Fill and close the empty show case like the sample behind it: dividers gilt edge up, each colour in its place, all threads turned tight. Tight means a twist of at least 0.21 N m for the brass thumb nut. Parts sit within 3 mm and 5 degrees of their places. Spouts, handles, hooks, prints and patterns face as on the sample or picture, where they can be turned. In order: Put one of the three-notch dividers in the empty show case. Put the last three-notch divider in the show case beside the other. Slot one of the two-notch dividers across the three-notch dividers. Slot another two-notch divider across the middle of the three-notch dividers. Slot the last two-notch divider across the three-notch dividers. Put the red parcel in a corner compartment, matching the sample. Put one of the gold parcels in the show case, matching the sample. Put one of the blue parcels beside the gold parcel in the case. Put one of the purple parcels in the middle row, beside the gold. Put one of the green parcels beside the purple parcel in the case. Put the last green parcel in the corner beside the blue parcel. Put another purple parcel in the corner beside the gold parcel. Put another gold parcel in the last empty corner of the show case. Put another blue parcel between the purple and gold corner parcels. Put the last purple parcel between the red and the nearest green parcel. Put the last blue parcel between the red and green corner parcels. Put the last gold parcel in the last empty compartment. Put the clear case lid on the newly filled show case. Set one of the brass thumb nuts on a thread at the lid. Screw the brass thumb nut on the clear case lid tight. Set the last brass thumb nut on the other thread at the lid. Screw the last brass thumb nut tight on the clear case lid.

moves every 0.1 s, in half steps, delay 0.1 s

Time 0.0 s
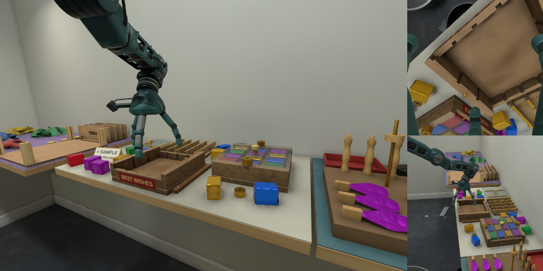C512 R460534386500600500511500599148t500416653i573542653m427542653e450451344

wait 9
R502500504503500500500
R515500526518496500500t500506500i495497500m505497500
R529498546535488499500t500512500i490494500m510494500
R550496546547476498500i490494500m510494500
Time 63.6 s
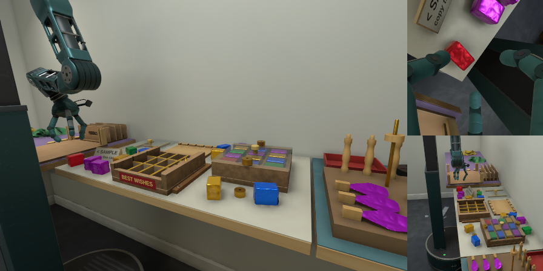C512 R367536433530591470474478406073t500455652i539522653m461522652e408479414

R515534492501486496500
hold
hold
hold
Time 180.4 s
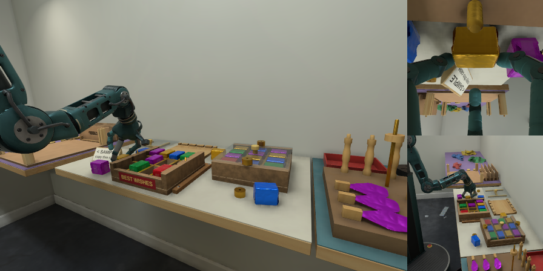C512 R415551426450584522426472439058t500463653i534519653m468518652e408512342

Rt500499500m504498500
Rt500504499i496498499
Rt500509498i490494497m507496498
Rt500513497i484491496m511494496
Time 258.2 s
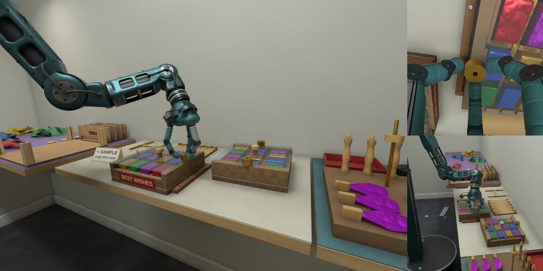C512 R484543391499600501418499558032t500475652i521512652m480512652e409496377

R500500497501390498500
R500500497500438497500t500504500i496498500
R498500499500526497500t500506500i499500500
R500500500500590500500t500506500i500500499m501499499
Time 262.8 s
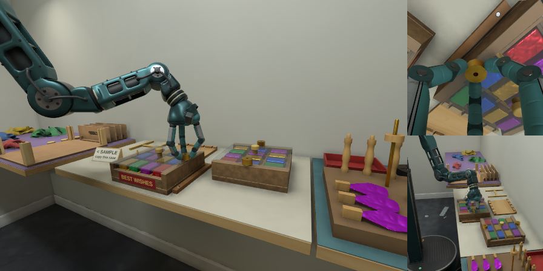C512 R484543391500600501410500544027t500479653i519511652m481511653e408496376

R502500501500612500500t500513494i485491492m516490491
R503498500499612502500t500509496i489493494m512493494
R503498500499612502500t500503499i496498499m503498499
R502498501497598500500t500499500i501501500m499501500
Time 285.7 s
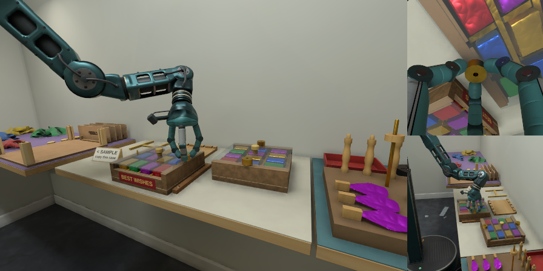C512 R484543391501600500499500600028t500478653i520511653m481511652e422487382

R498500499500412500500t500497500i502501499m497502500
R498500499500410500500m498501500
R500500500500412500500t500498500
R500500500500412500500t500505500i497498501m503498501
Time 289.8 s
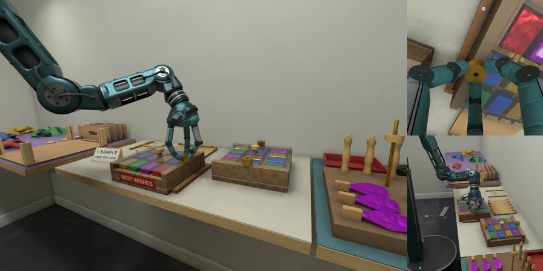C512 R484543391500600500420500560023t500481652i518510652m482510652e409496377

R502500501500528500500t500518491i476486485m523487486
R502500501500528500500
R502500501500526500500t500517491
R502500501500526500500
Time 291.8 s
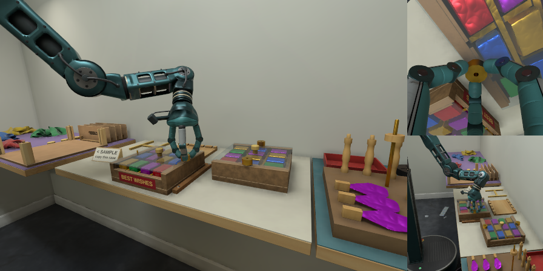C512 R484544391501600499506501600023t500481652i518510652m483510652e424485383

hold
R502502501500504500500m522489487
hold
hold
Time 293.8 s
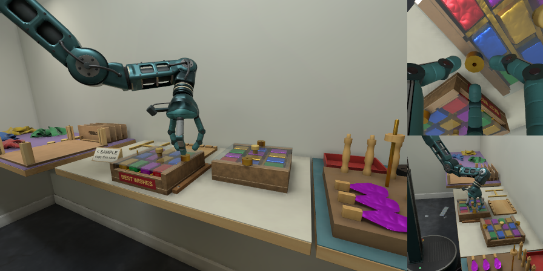C512 R484535391500600501512499599043t500470652i526515653m474515653e425475383

R500460500e500458500
R500462500e500458500
R500470500e500458500
R500484500e500470500
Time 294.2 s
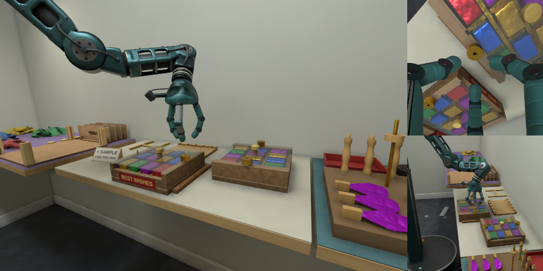C512 R484526391500600501512499599043t500470652i526515653m474515653e425466383

hold
hold
hold
R500498500
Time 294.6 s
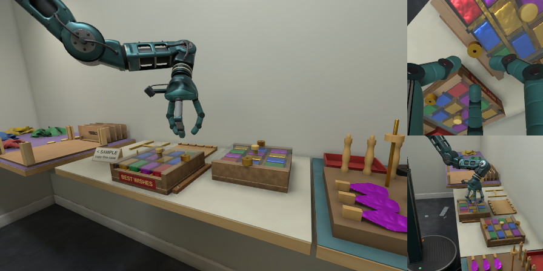C512 R484525391500600501512499599043t500470652i526515653m474515653e425465383

R499498502t500501500i498499500m501499500
R481498515501494496500t500502500i496498499m503498499
R457500534506482490500t500501500i499499500m501500500
R433500553509468484500t500502500i497498499m503498499
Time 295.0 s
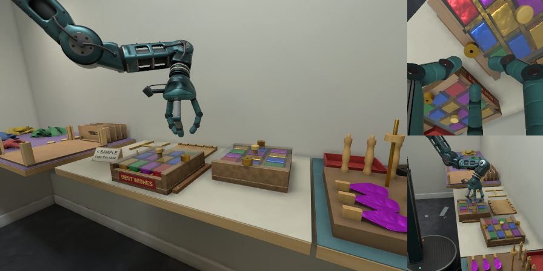C512 R478525396505600504503496600039t500472652i524514653m476514652e419469383

R417500568511458481500t500501500i501500500m500500501
R409500574511452481500
R409500574510448482500m499500500
R413500573509444484500
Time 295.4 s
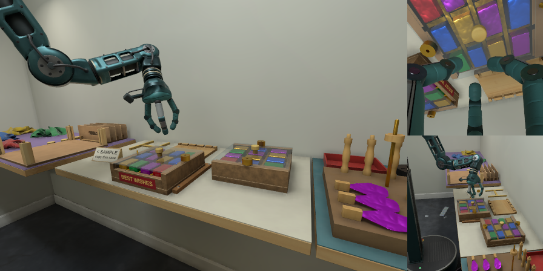C512 R459525413516598515465491593038t500473652i524514652m476514653e397480380

R413500573509442484500
R413500573507440485500
R412500574506436487500
R413500576503434487500
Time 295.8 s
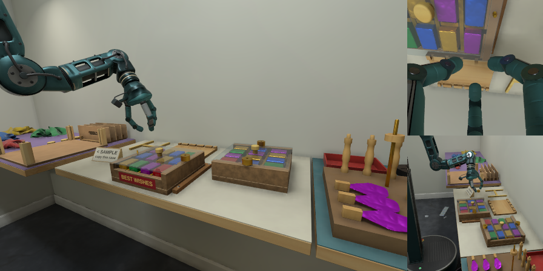C512 R442525427517595526431493572038t500473652i524514652m476514652e382484373

R413502576502434489500
R413502576502436489500
R413502576502436489500
R413504576498436490500
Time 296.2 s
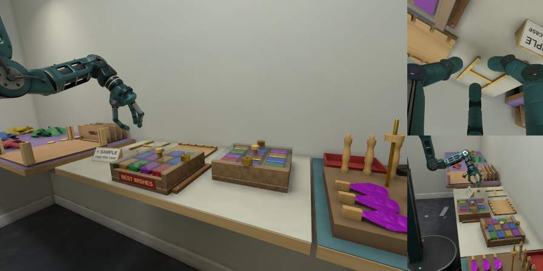C512 R421525445511594533403502525038t500473652i524514652m476514652e376485370

R413508576494436492500
R416520575490440494500
R419532575484444494500
R427552569474452496500
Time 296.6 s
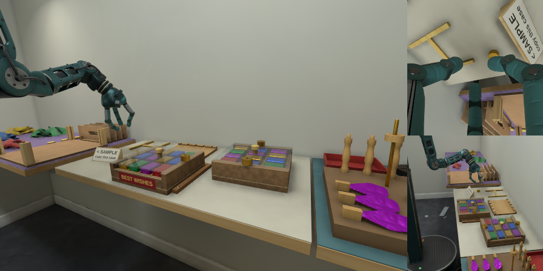C512 R404529460503596528401508485038t500473652i524514652m476514652e376484376

R439572558467460498500
R459576541466470500500
R480568523467480501500
R492546509479490500500
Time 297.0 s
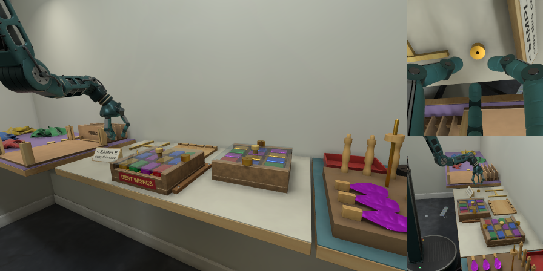C512 R395545468500600503408502461038t500473652i524514652m476514652e375479394

hold
hold
hold
hold
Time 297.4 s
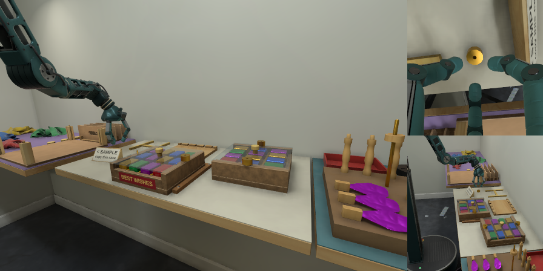C512 R394547468500600500408501460038t500473652i524514652m476514652e375478396

hold
R502502501
hold
hold
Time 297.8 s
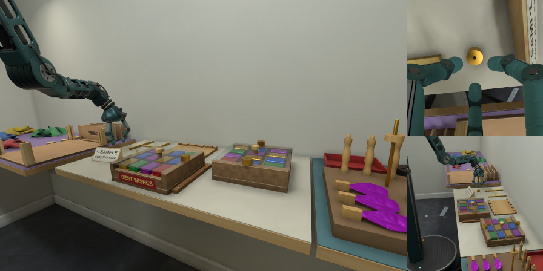C512 R395547468500600500408500460038t500473652i524514652m476514652e375478396

hold
R499526502499500502500
R500550503
R500550503
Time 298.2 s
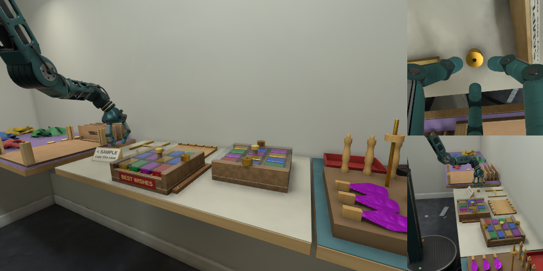C512 R395554469500600499408499460038t500473652i524514652m476514652e375477398

R500536503
R498528499
R498520499
R500512500
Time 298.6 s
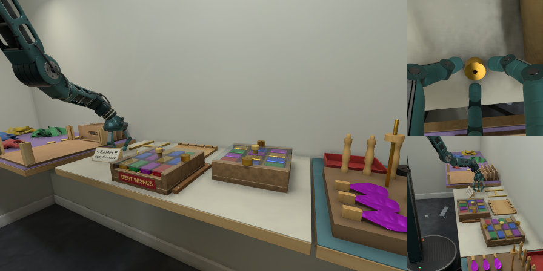C512 R394559469500600500408500460038t500473652i524514652m476514652e375476401

hold
hold
Rt500502500i498499500m502499500
Rt500505500i496498500m504498500
hold
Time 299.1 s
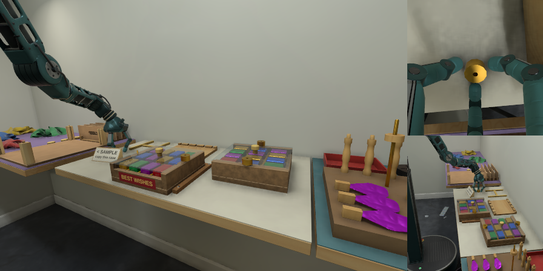C512 R394560469500600500408500460037t500474652i523514652m477513652e375476401

Rt500505500i496498500m504498500
Rt500505500i496498500m504498500
Rt500505500i496498500m504498500
Rt500499500i498499500m504498500
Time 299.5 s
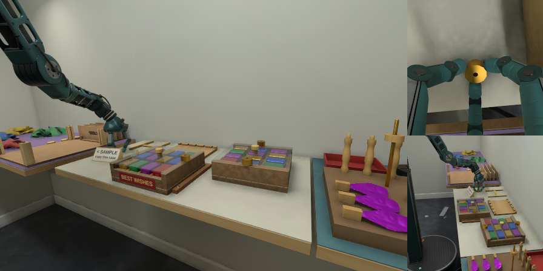C512 R395560469500600500408500460027t500479653i519511653m481511653e375476401

Rt500503498i495497497m504497498
Rt500508496i490494495m509495495
Rt500512495i486492493m513492493
R500496500
R500484500
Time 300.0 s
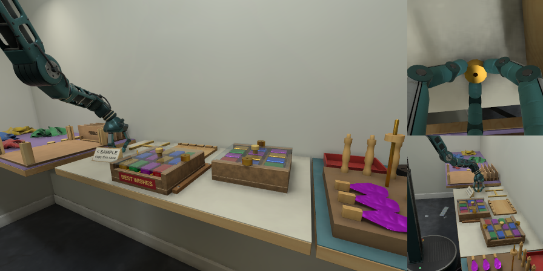C512 R394560469500600500408500460024t500480652i518510652m482510652e375476401

R503470497
R510448488
R522430474
R539430452500502500500
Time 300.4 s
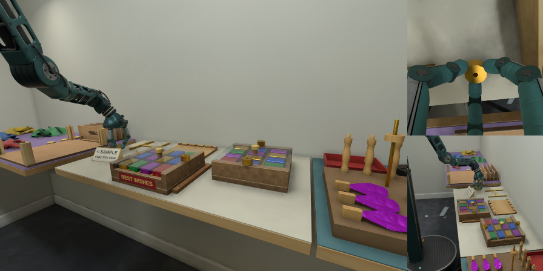C512 R397549466500600500408500460024t500480652i518510652m482510652e376479394

R552442434
R563458422
R568472419500502500500
R569486417
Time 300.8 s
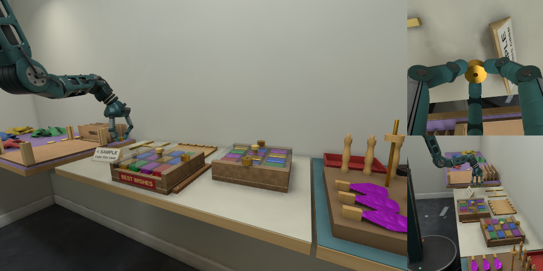C512 R408540452500600500408500461024t500480652i518510652m482510652e378483379

R568494416
R568498416498502499500
R568498416
R569500417
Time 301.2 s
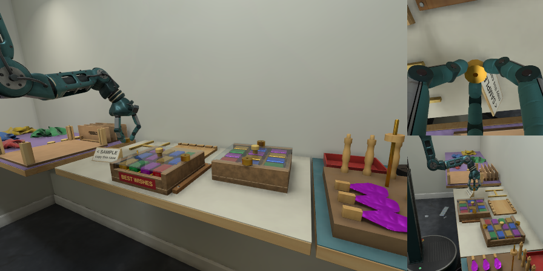C512 R424539432499600500407499463024t500480652i518510652m482510652e376485367

R567500420
R555500434
R542500449
R522500472
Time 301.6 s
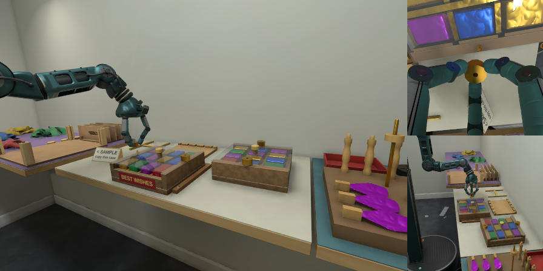C512 R436539418499600500407499463024t500480652i518510652m482510652e374485363

R508498491500502500500
hold
hold
R499506502498500499500
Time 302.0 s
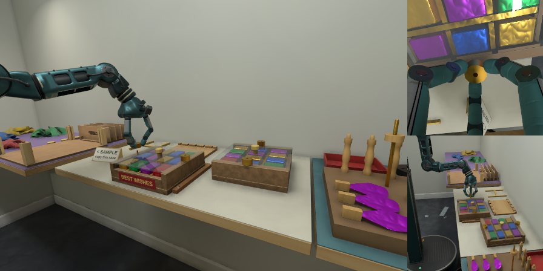C512 R438539416499600500407499463024t500480652i518510652m482510652e374485363

R497514503
R499514502
R500508500
R502504501
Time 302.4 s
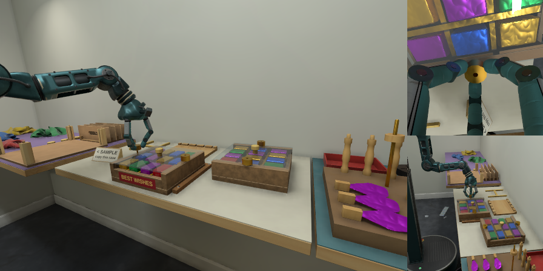C512 R437541416500600499407500463024t500480652i518510652m482510652e374485363

R502504501
R499502502
hold
R497502500
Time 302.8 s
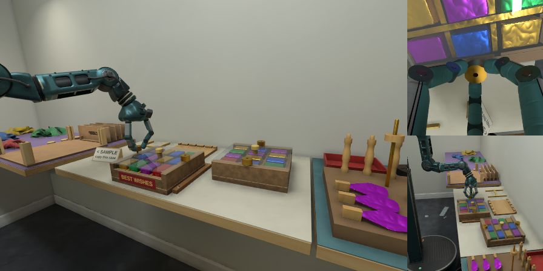C512 R437542416500600500407500463024t500480652i518510652m482510652e375485363

R498502499
R500502497
R501502498
R500504500
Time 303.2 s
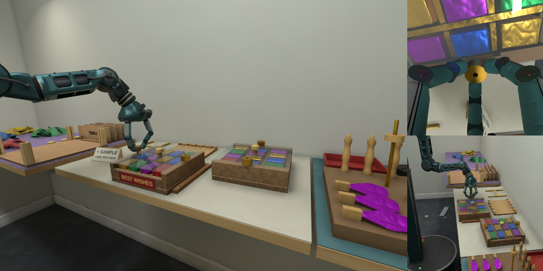C512 R437542416500600500407500463024t500480652i518510652m482510652e374485363

hold
R500502500
R500500500
hold
Ri488491494m512492494
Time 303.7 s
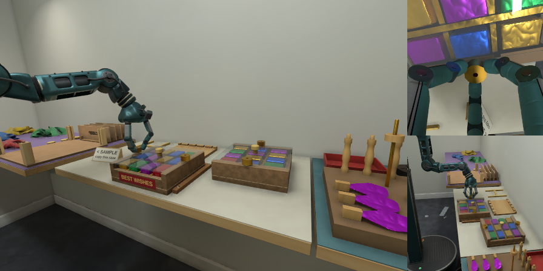C512 R437543416500600500407500463024t500480652i518510652m482510652e374485363

R500500500500506500500t500511495i486491493m513491493
R500500500500544500500t500512495i485490492m514491492
R499500502500582500500i485490492m515490492
R499500502500602500500i485490492m515490492
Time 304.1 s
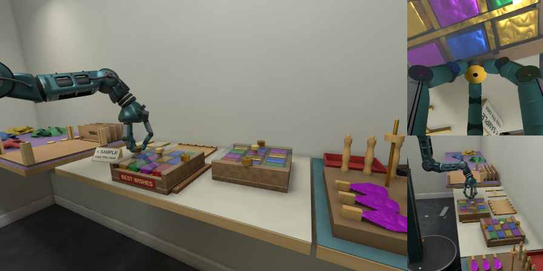C512 R437543416500600500400500493024t500480652i518510652m483510652e376485365

R499500502500610500500i485490492m514491492
R499500502500610500500i485490492m514491492
R499500502500610500500t500510496i488492494m512492494
R500500503499610502500t500504499i495497498m505497498
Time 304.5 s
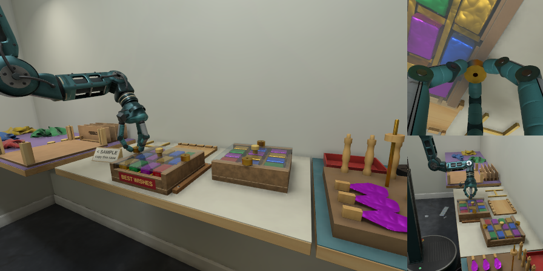C512 R437543416500600501427500568024t500480652i518510652m483510652e384484375

R500500503499600502500t500499500i501500500m499500500
R500500503499532502500t500499500
R499500502500452503500t500498500i501501500m498501500
R499500502502410501500t500498500i501501500m498501500
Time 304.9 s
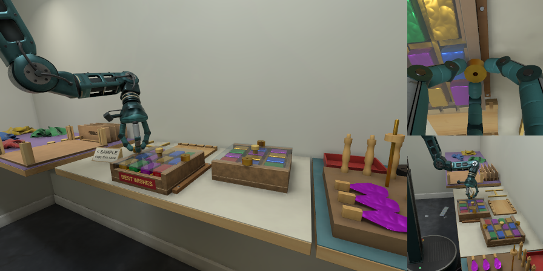C512 R437543416500600500445500583028t500477653i520511652m482511652e387482379

R498500499500402500500t500498499i502501500m497502500
R498500499500402500500i502501499m498501500
R500500500500402500500
R501500498501402498500t500499500i501501500m499501500
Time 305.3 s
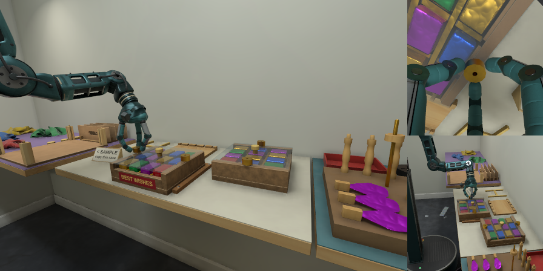C512 R437543416499600499403499525032t500475652i522512652m479512652e379485369

R501500498501402498500t500501501i499499501m501499501
R498500499500404500500t500504501i497498501m503498501
R500500500500410500500t500504500i496498500m504498500
R501500498501470498500t500506500i495497500m505497500
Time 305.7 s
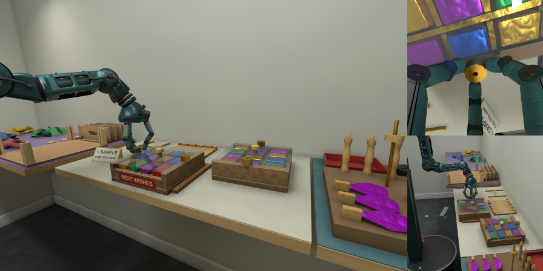C512 R437543416499600499410499456028t500478653i520512653m481511653e374485363

R501500498501544498500t500501500i499499500m505497500
R500500500500584500500t500503499i496498498m505497498
R500500500500596500500t500508496i490494495m511494494
R500500500500598500500t500514493i484491491m516491490
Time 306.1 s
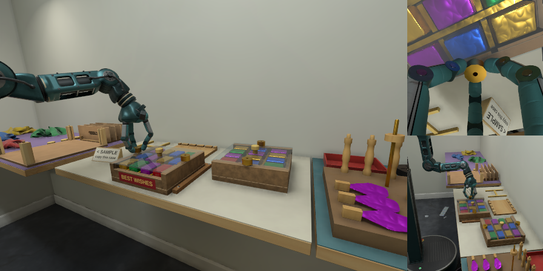C512 R437543416500600500400500503025t500479653i519511653m483510653e377485366

R500500500500600500500i484490491m516490490
R500500500500600500500m516491491
R500498500499598502500t500512495i486492493m514492492
R499498502499598502500t500505498i494496497m507496497
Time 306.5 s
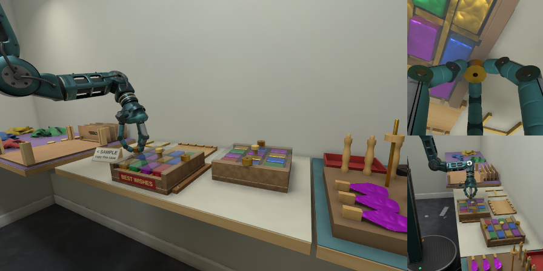C512 R437543416500600500435500576024t500480652i518510652m483510652e384483376

R499498502500596500500t500499500i501500500m500500501
R500498500500540500500t500499500m499501500
R500498500499462502500t500499500i501501500m499501500
R499500502499414502500t500498500i501501500m498501500
